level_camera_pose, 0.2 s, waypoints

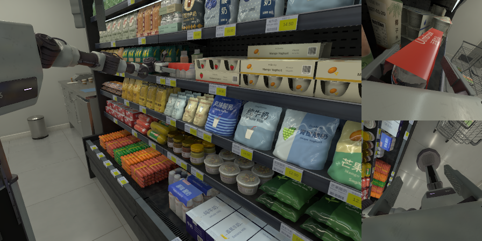R -242 -72 657, 0 100 0, -16 0 -99, 104. L -9 117 1259, 81 13 -57, -58 0 -82, 104. Camera 929, -1 31 95, 100 4 0
R440482414500600500484500401104 L498529565581513443442500418104

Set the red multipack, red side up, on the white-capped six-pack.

R439482414500600500484500401104 L497529565581513443443500418104
